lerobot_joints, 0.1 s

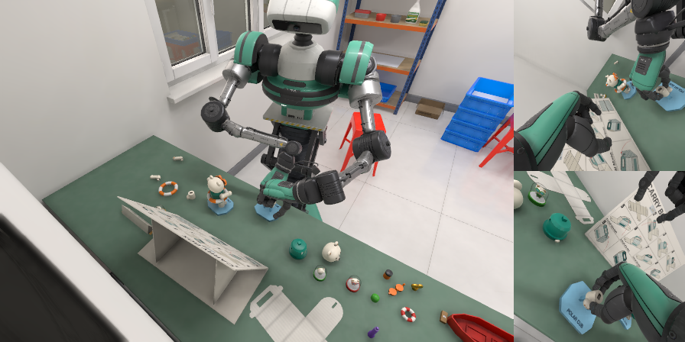R joints 64 11 -93 98 23 -101 89, 413 38 894, -1 -23 -97, 99 -11 2, 19, tips 15 27 124, 23 61 125, 6 61 125, -10 43 56, -22 42 51. L joints 55 23 -31 69 91 -88 -86, 555 82 1043, 20 -32 -92, 32 91 -25, 31, tips 15 -15 124, 15 -78 126, 6 -44 74, -10 -40 66, -22 -39 59. Torso joints 340. Base. Camera 983 248 1619, -66 -31 -68, -40 92 -2
{"right_j1.pos": 63.7, "right_j2.pos": 10.7, "right_j3.pos": -93.1, "right_j4.pos": 98.2, "right_j5.pos": 23.4, "right_j6.pos": -100.8, "right_j7.pos": 89.1, "right_grip.pos": 20, "right_thumb_x.pos": 14.9, "right_thumb_y.pos": 27.1, "right_thumb_z.pos": 124.0, "right_index_x.pos": 23.4, "right_index_y.pos": 60.8, "right_index_z.pos": 125.4, "right_middle_x.pos": 6.1, "right_middle_y.pos": 60.9, "right_middle_z.pos": 125.0, "right_ring_x.pos": -10.3, "right_ring_y.pos": 43.3, "right_ring_z.pos": 56.0, "right_little_x.pos": -22.0, "right_little_y.pos": 42.0, "right_little_z.pos": 50.6, "left_j1.pos": 55.1, "left_j2.pos": 22.9, "left_j3.pos": -31.1, "left_j4.pos": 69.0, "left_j5.pos": 91.3, "left_j6.pos": -88.4, "left_j7.pos": -85.8, "left_grip.pos": 32, "left_thumb_x.pos": 14.8, "left_thumb_y.pos": -15.1, "left_thumb_z.pos": 124.3, "left_index_x.pos": 15.4, "left_index_y.pos": -78.0, "left_index_z.pos": 125.6, "left_middle_x.pos": 6.4, "left_middle_y.pos": -43.9, "left_middle_z.pos": 73.7, "left_ring_x.pos": -9.9, "left_ring_y.pos": -40.0, "left_ring_z.pos": 66.2, "left_little_x.pos": -21.6, "left_little_y.pos": -39.2, "left_little_z.pos": 59.1, "t1.pos": 340.1, "forward.pos": 0.0, "left.pos": 0.0, "turn_left.pos": 0.0}

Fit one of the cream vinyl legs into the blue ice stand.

{"right_j1.pos": 63.2, "right_j2.pos": 10.6, "right_j3.pos": -93.5, "right_j4.pos": 97.4, "right_j5.pos": 23.0, "right_j6.pos": -100.1, "right_j7.pos": 89.3, "right_grip.pos": 3, "right_thumb_x.pos": 16.0, "right_thumb_y.pos": 39.5, "right_thumb_z.pos": 120.9, "right_index_x.pos": 22.2, "right_index_y.pos": 53.6, "right_index_z.pos": 123.1, "right_middle_x.pos": 5.8, "right_middle_y.pos": 54.6, "right_middle_z.pos": 122.6, "right_ring_x.pos": -10.7, "right_ring_y.pos": 42.8, "right_ring_z.pos": 55.6, "right_little_x.pos": -21.6, "right_little_y.pos": 42.0, "right_little_z.pos": 50.5, "left_j1.pos": 55.1, "left_j2.pos": 22.9, "left_j3.pos": -31.1, "left_j4.pos": 69.0, "left_j5.pos": 91.3, "left_j6.pos": -88.4, "left_j7.pos": -85.8, "left_grip.pos": 32, "left_thumb_x.pos": 14.6, "left_thumb_y.pos": -15.2, "left_thumb_z.pos": 124.3, "left_index_x.pos": 15.4, "left_index_y.pos": -78.0, "left_index_z.pos": 125.6, "left_middle_x.pos": 6.4, "left_middle_y.pos": -43.5, "left_middle_z.pos": 73.0, "left_ring_x.pos": -9.9, "left_ring_y.pos": -40.0, "left_ring_z.pos": 66.4, "left_little_x.pos": -21.4, "left_little_y.pos": -39.1, "left_little_z.pos": 58.7, "t1.pos": 340.1, "forward.pos": 0.0, "left.pos": -0.1, "turn_left.pos": 0.0}
